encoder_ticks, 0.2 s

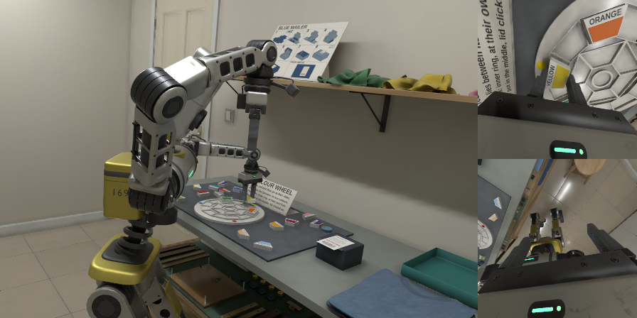R joints -8 144 54 95 -28 108 -132, 283 -190 450, 0 0 -100, 0 -100 0, 110. L joints 112 99 -114 88 -94 87 -59, 305 593 65, 0 0 -100, -75 -66 0, 37. Torso joints 382. Base. Camera 268 -1121 598, -1 98 -20, 100 3 9
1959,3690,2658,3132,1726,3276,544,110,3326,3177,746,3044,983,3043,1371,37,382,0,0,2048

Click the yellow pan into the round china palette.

1959,3691,2658,3132,1726,3276,544,110,3314,3175,734,3042,987,3019,1371,0,382,0,0,2048
